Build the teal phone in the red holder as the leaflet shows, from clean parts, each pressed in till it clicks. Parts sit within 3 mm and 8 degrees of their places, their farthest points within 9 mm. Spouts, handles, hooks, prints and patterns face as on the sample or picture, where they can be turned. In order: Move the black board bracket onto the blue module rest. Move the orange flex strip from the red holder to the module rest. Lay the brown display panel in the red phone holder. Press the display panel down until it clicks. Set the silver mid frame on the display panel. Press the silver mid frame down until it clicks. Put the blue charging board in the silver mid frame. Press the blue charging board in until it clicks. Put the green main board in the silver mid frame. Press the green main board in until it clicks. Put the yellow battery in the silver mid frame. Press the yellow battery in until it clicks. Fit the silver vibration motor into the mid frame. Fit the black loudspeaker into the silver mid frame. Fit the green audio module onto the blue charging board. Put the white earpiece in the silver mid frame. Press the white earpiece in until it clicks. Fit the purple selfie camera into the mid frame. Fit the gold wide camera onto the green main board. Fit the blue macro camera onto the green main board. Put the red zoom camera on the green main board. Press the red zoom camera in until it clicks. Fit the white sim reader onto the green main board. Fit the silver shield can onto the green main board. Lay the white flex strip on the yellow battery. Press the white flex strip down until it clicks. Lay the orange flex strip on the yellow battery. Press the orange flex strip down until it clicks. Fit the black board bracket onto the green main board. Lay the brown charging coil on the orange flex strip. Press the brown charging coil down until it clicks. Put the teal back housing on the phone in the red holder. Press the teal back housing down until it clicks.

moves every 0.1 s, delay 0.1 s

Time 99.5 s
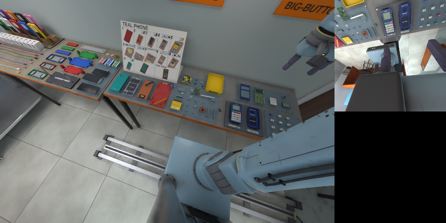C562 R609574335500600500595500470072e569514265

hold
R500502500
R500507500e500507500
R500514500e500516500
R500521500e500521500
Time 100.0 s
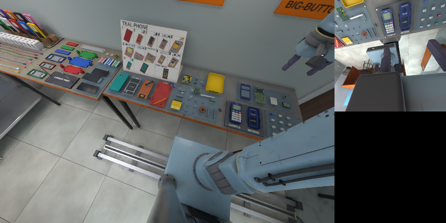C562 R609574335500600500595500470072e569513265

R500525500e500521500
R500524500e500520500
R500521500e500520500
R500521500e500520500
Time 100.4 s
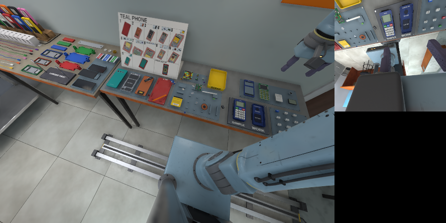C562 R609575335500600500595500470072e570513265

R500519500e500520500
R500520500e500521500
R500521500e500521500
R500521500e500521500
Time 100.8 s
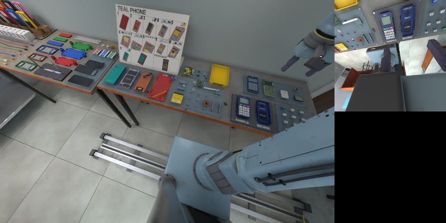C562 R609575335500600500595500470072e570513265

R500520500e500521500
R500519500e500521500
R500515500e499520500
R500509500e499515500
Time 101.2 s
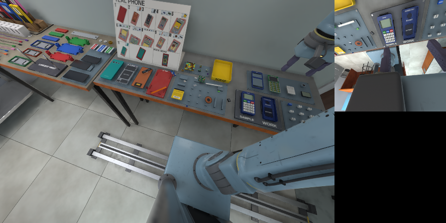C562 R609575335500600500595500470072e570513265

Re500506500
hold
hold
hold
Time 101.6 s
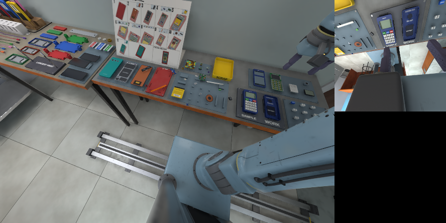C562 R609573335500600500595500470072e569514265

hold
R489505498498499501460
R476509495495497502460
R461513492492496503460
R452516490489495504460
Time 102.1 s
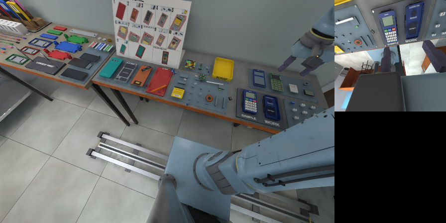C562 R604576334498600496596501472057e568514265

R445519489488494504468
R443520489487493505500
R443519488487494506500
R444519489488494506500
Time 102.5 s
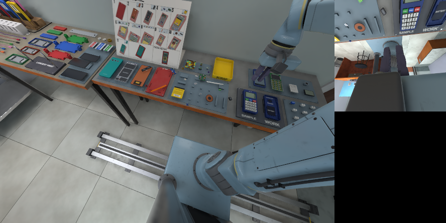C562 R581584329494597478598502480012e563513265

R447518489489494506500
R454516491490495506500
R468512494493497504500
R479508496496498503500
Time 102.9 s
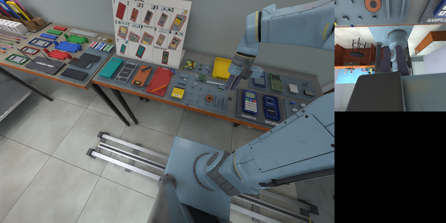C562 R559591324488592461599508488012e562514269

R489503498498499502500
hold
R500500500
hold
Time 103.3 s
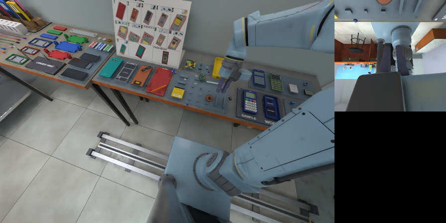C562 R553593323487589457599510489012e563514271

hold
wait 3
B500504500
B500515500
B500530500
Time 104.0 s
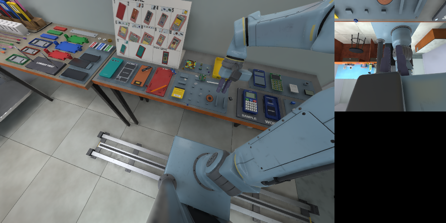C562 R553593323486590458599510489012e563514270

B500543500
B500550500
B500551500
B500546500
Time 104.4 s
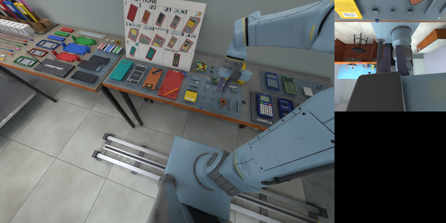C562 R553593323486590458599510489012e565514270

B500535500
B500520500
hold
hold
